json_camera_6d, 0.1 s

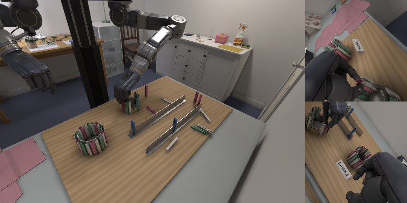R -380 -43 503, -4 79 61, 94 23 -23, 14, tips 15 27 125, 15 68 125, 6 44 74, -10 40 66, -21 39 59. L -135 -5 633, -11 83 55, 70 -33 63, 0, tips 15 -38 124, 16 -60 125, 7 -45 63, -11 -43 56, -22 -41 51. Base. Camera 473, 4 -79 -61
{"right": {"position": [-0.380, -0.043, 0.503], "rotation": [0.325, -0.570, 0.755, 0.945, 0.229, -0.234], "gripper": 0.014, "thumb": [0.015, 0.027, 0.125], "index": [0.015, 0.068, 0.125], "middle": [0.006, 0.044, 0.074], "ring": [-0.010, 0.040, 0.066], "little": [-0.021, 0.039, 0.059]}, "left": {"position": [-0.135, -0.005, 0.633], "rotation": [-0.706, -0.453, 0.545, 0.700, -0.329, 0.633], "gripper": 0.000, "thumb": [0.015, -0.038, 0.124], "index": [0.016, -0.060, 0.125], "middle": [0.007, -0.045, 0.063], "ring": [-0.011, -0.043, 0.056], "little": [-0.022, -0.041, 0.051]}, "base": [0.000, 0.000, 0.000]}

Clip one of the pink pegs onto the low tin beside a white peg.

{"right": {"position": [-0.379, -0.043, 0.503], "rotation": [0.325, -0.570, 0.755, 0.945, 0.229, -0.234], "gripper": 0.014, "thumb": [0.015, 0.027, 0.125], "index": [0.015, 0.067, 0.125], "middle": [0.006, 0.044, 0.074], "ring": [-0.010, 0.040, 0.066], "little": [-0.021, 0.039, 0.059]}, "left": {"position": [-0.135, -0.004, 0.634], "rotation": [-0.706, -0.454, 0.544, 0.700, -0.331, 0.632], "gripper": 0.001, "thumb": [0.015, -0.036, 0.124], "index": [0.016, -0.061, 0.125], "middle": [0.007, -0.045, 0.063], "ring": [-0.011, -0.043, 0.056], "little": [-0.022, -0.041, 0.051]}, "base": [0.000, 0.000, 0.000]}
